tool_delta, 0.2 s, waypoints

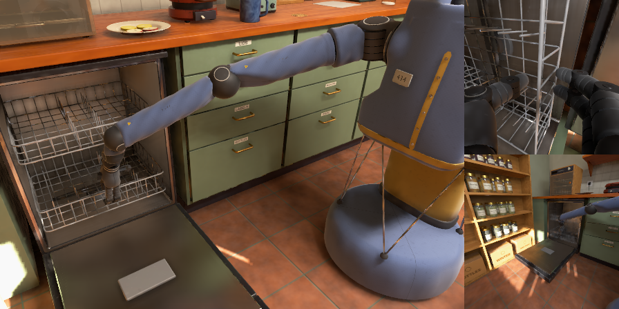R -525 889 1143, -34 90 28, 50 42 -76, 41, tips 0 -32 176, 15 31 178, -15 31 178. Camera 1171, 0 52 85, 100 -1 0

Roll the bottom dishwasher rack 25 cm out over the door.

R500500507500500500492t500505500i500495500m500496500
